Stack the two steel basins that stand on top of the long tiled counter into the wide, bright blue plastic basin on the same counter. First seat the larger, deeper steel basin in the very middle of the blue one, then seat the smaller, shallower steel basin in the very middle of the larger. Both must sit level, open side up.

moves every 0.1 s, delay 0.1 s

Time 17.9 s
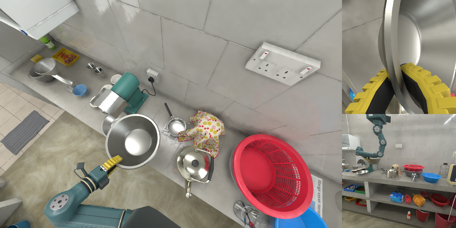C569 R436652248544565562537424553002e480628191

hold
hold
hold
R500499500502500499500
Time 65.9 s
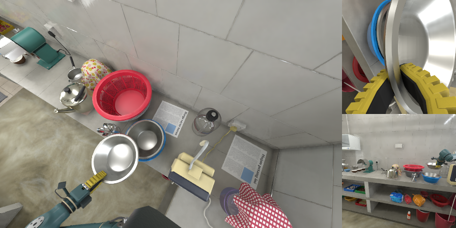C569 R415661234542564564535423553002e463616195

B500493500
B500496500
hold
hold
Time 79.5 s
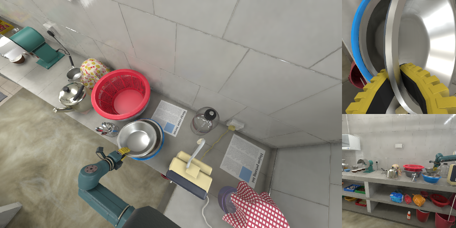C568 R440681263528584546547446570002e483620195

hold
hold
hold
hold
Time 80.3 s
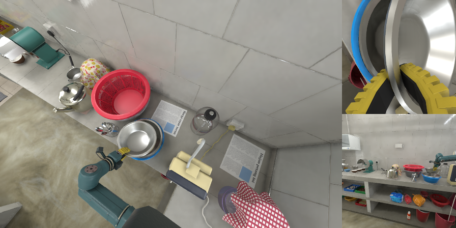C568 R440681263528584546547446570002e483620195

hold
hold
hold
hold
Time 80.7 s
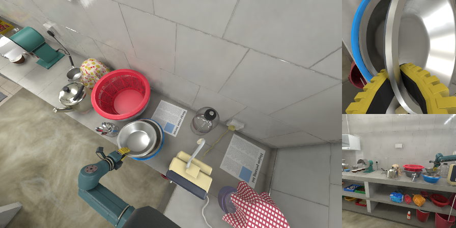C568 R440681263528584546547446570002e483620195

hold
hold
hold
hold
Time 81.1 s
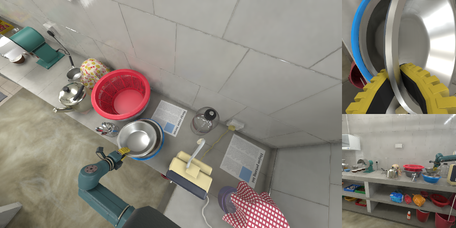C568 R440681263528584546547446570002e483620195

hold
hold
hold
hold
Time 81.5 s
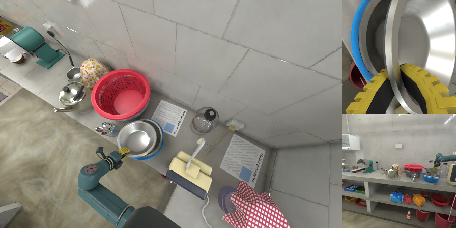C568 R440681263528584546547446570002e483620195

hold
hold
hold
hold
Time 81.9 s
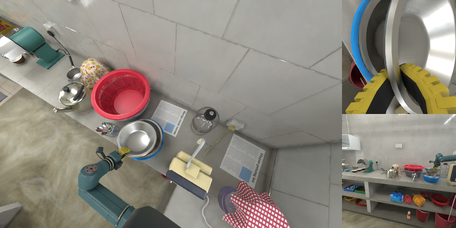C568 R440681263528584546547446570002e483620195

hold
hold
hold
hold
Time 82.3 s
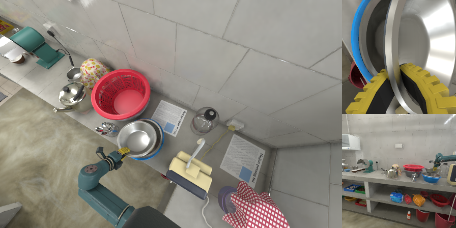C568 R440681263528584546547446570002e483620195

hold
hold
hold
hold
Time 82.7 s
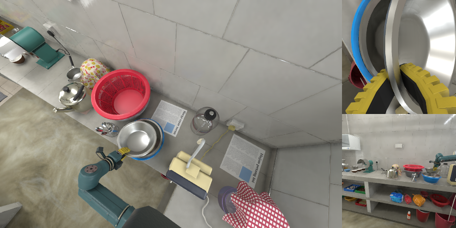C568 R440681263528584546547446570002e483620195

hold
hold
hold
hold
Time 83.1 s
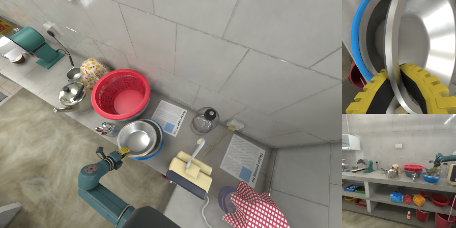C568 R440681263528584546547446570002e483620195

hold
hold
hold
hold
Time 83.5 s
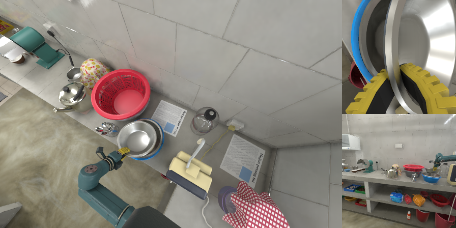C568 R440681263528584546547446570002e483620195

hold
hold
hold
hold
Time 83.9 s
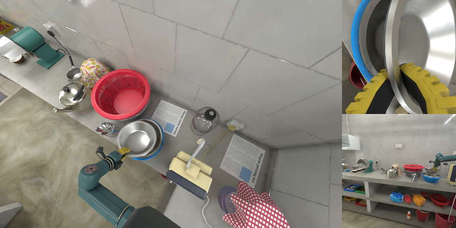C568 R440681263528584546547446570002e483620195

hold
hold
hold
hold
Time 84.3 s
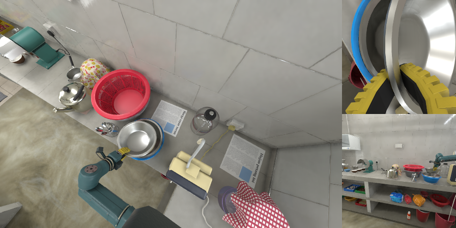C568 R440681263528584546547446570002e483620195

hold
hold
hold
hold
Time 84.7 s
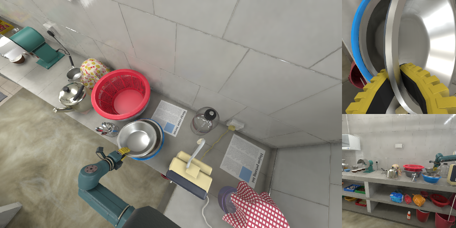C568 R440681263528584546547446570002e483620195

R500505501500500500500
R500512502
R500523504
R500531506500501500500
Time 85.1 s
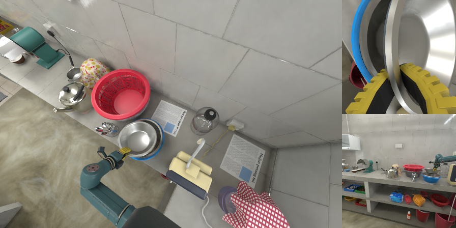C568 R440685264528585546547447570002e483620195

R501534506
R501532504500500500500
R501526502
R500519501
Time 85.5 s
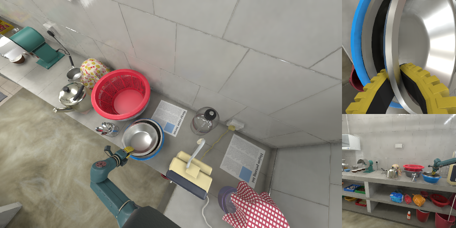C568 R440699266529585545547447571002e478623197

R500512501
R500508500500500500514
R500504500500500500509
hold
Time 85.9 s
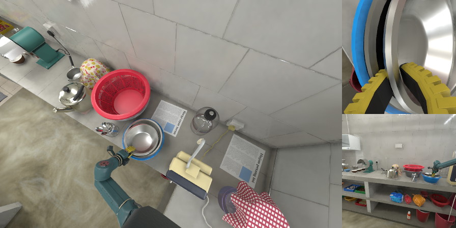C568 R440704266528585545547447571013e477625198

hold
R500500499499500500500
R499500499498500501500
R499499499496500503509
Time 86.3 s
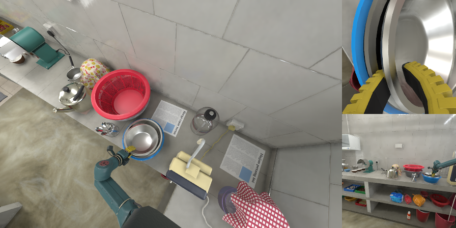C568 R440704266528585544547448571015e476625198

R499498498494500504500
R499497498492500505509
R499497498492500504500
R499497499495500503515
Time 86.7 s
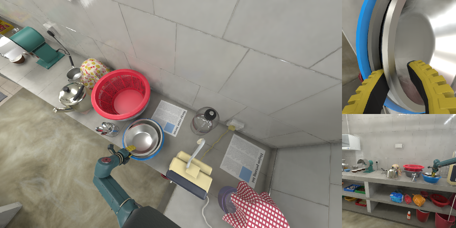C568 R440703265523591536550458575029e477624198

R500499499497500502500
hold
hold
hold
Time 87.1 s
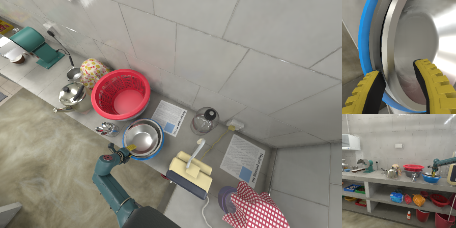C568 R440703265521592532551462577045e477623198

hold
hold
hold
R499498500498500501500
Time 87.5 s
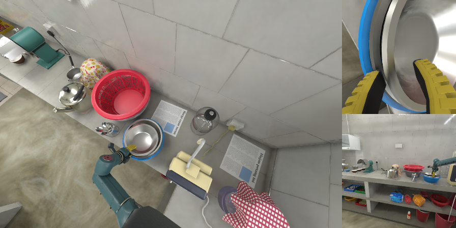C568 R440703265521592532551462577045e477623198

R498495500496501503503
R498491500492502505500
R497488500489503507500
R496486501488503509500
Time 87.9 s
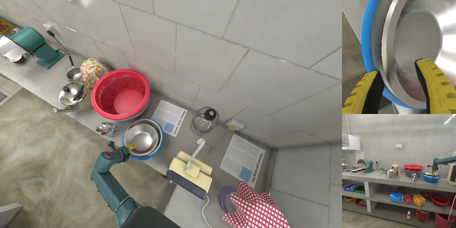C568 R439700265516596524554471579049e477622199

R496487500488503509500
R497490500490503506500
R497493501494500504540
R499497500496488501540
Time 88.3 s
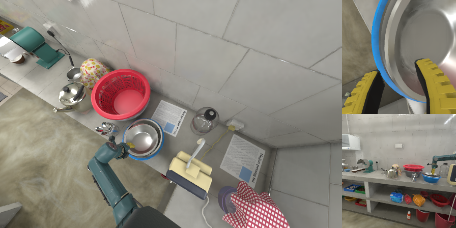C568 R437695265506599508560490580049e476620201

R501499500498476498540
R500500500498463497500
R500500500497454497500
R500500500497450497500
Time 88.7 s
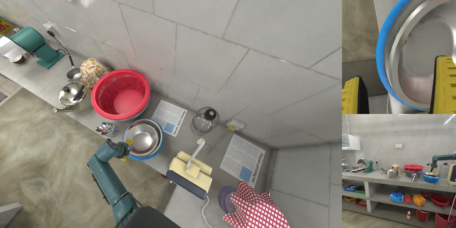C568 R437695265505600507522492597091e475620201

R500500500498449496500e499496500
R500500500498449496500
R500500500497451497500
R500500500498458497500
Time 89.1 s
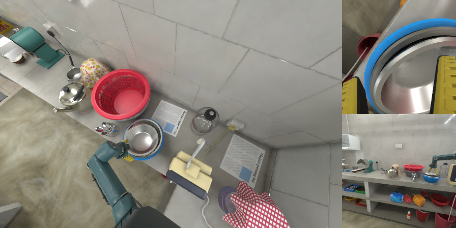C568 R437695265505600507450497586091e475619201

R500500500499467498500
R501504501499482499500
R502508503
R503513504500499500500
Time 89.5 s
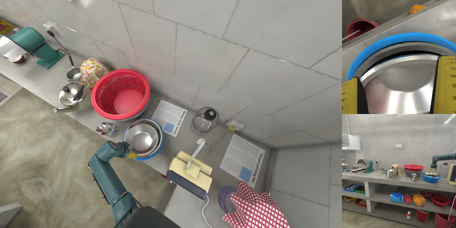C568 R438696266505600507420500560091e475619202

R504518504
R504518505
R503516505
R503514504
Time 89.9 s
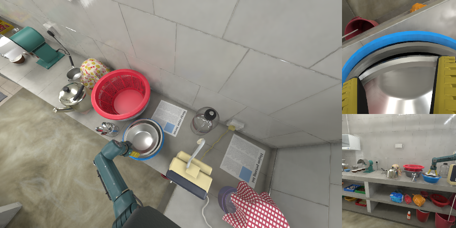C568 R439703268505600507420500560091e473620203

R503512503
R503509502
R501505501
R501503500
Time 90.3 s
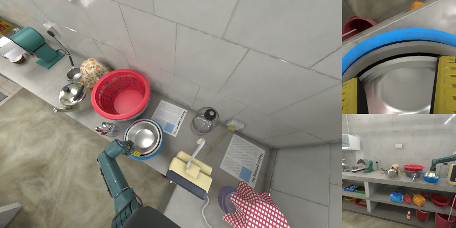C568 R440707269505600507420499560091e472621205

hold
hold
hold
hold
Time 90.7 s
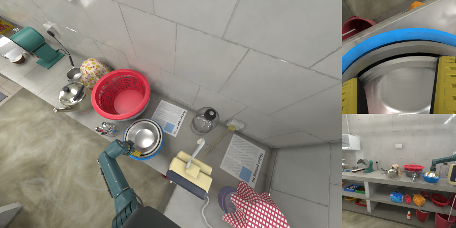C568 R440707269504600508420499560091e472621205

hold
hold
hold
hold
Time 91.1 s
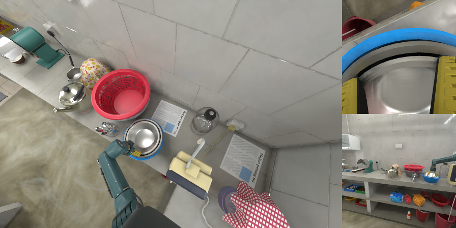C568 R440707269504600508420499560091e472621205

hold
hold
hold
hold
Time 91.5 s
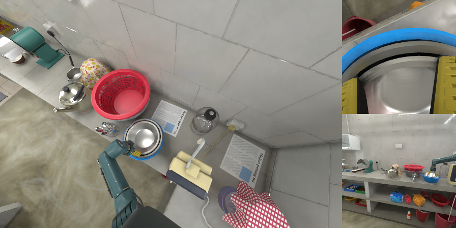C568 R440707269504600508420499560092e472621205

hold
hold
hold
hold
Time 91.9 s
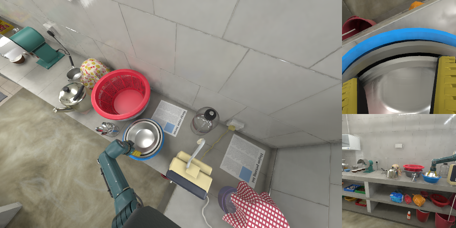C568 R440707269504600508420499560092e472621205

hold
hold
hold
hold
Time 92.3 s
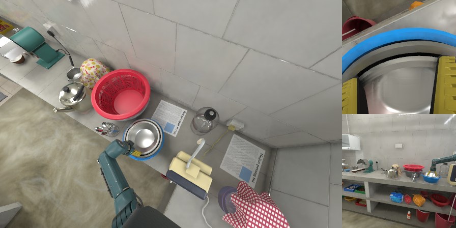C568 R440707269504600508420499560092e472621205

hold
hold
hold
hold
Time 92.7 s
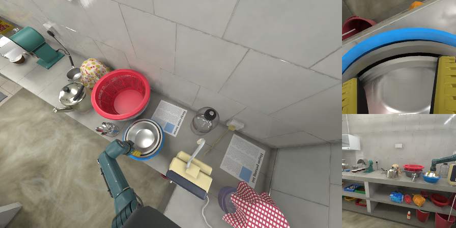C568 R440707269504600508420499560092e472621205

hold
hold
hold
hold
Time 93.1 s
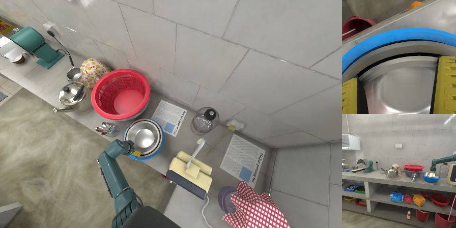C568 R440707269504600508420499560092e472621205

hold
hold
hold
hold
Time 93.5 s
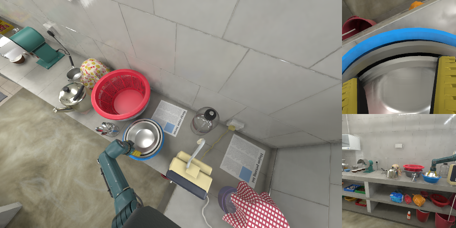C568 R440707269504600508420499560092e472621205

hold
hold
hold
hold
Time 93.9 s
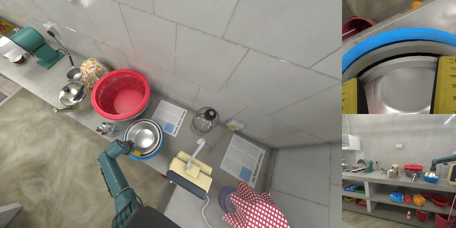C568 R440707269504600508420499560092e472621205

hold
hold
hold
hold
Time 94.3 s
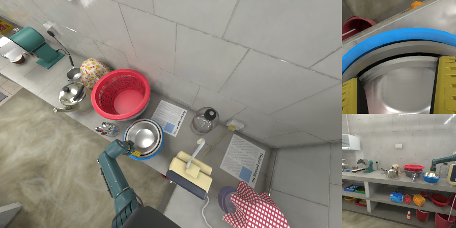C568 R440707269504600508420499560092e472621205

hold
hold
hold
hold
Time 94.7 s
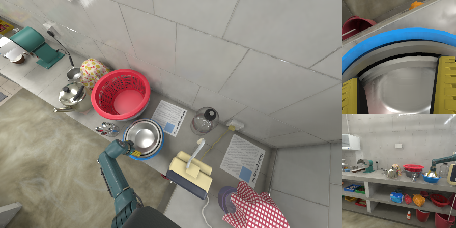C568 R440707269504600508420499560092e472621205

hold
hold
hold
hold
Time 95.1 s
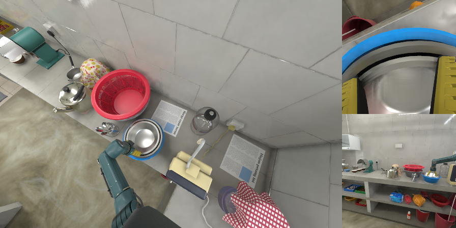C568 R440707269504600508420499560092e472621205

hold
hold
hold
hold
